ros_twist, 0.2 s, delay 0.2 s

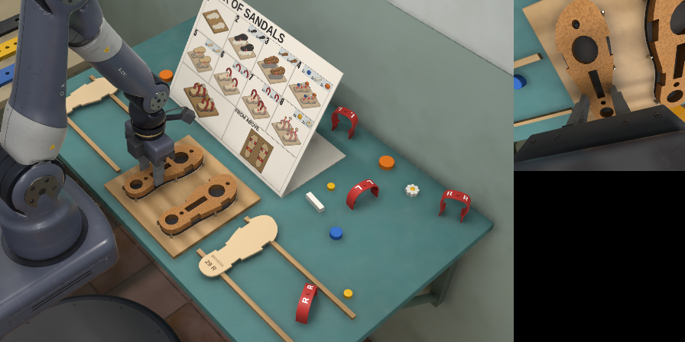R 316 14 36, -8 0 -100, 1 -100 0, 39. Base. Camera -179 -897 1176, 44 50 -75, 76 -65 0

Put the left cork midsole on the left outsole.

twist: {linear: {x: 0.000, y: 0.000, z: 0.000}, angular: {x: 0.00, y: 0.00, z: 0.00}}
gripper: {position: 0.054}
cmd_vel: {linear: {x: 0.000, y: 0.000}, angular: {z: 0.00}}
